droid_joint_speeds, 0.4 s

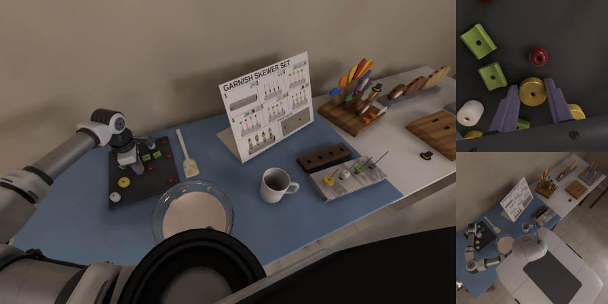R joints -67 92 99 104 91 82 56, 717 134 25, 0 1 -100, -100 4 0, 33. Torso joints 679. Base. Head -22 52. Camera 240 -28 604, 57 -23 -79, -38 -93 0

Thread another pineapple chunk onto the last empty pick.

[-0.01, 0.05, -0.05, 0.02, -0.06, 0.04, -0.01, 0.72, 0.000, 0.000, 0.000, 0.000, 0.00, 0.00]
